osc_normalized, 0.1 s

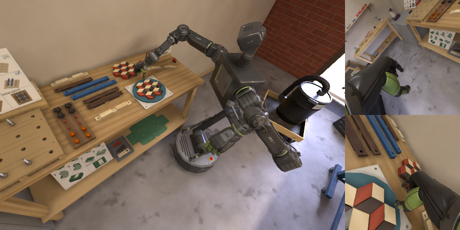R 591 -328 65, -2 -3 -100, 87 -49 0, 28, tips 15 17 124, 15 77 125, 7 44 74, -10 41 66, -21 39 59. L 335 430 282, 1 0 -100, -97 -26 -1, 29, tips 14 -16 124, 15 -77 125, 6 -43 74, -10 -41 66, -21 -39 59. Base. Camera 647 678 889, -23 -57 -79, -97 20 14

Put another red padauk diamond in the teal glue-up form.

[-0.013, -0.139, -0.001, -0.008, 0.006, -0.004, 0.40, 0.000, 0.000, 0.000, 0.000, 0.000, 0.000, 0.000, 0.000, 0.000, 0.000, 0.000, 0.000, 0.000, 0.000, 0.000, 0.000, 0.000, 0.000, 0.000, 0.000, 0.000, 0.39, 0.000, 0.000, 0.000, 0.000, 0.000, 0.000, 0.000, 0.000, 0.000, 0.000, 0.000, 0.000, 0.000, 0.000, 0.000, 0.000, 0.000, 0.000]
